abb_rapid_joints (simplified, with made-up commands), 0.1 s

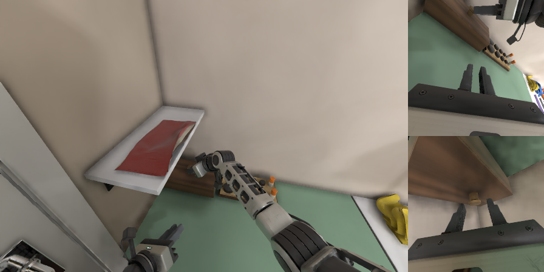R joints 40 -5 -28 56 33 -51 -27, 617 44 112, 50 52 -69, -72 69 0, 46. L joints -29 3 -11 116 40 -25 -15, 371 86 92, 81 -45 -37, -24 -84 49, 15. Torso joints 483. Base. Head 0 34. Camera 128 0 615, 83 0 -56, 0 -100 0
T_ROB_R: MoveAbsJ [39.6,-5.2,-28.0,55.5,32.7,-50.6,-26.9], v10, fine, tool0;
T_ROB_R: g_MoveTo 46.3;
T_ROB_L: MoveAbsJ [-29.5,3.0,-10.6,115.9,39.6,-25.4,-14.7], v10, fine, tool0;
T_ROB_L: g_MoveTo 14.9;
Set_torso [483.4];
Set_base [0.0,0.0,0.0];
Set_head [0.0,34.3];

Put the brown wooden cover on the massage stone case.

T_ROB_R: MoveAbsJ [42.2,-7.1,-27.8,48.8,33.8,-47.5,-28.9], v300, fine, tool0;
T_ROB_R: g_MoveTo 43.3;
Set_head [0.2,34.3];
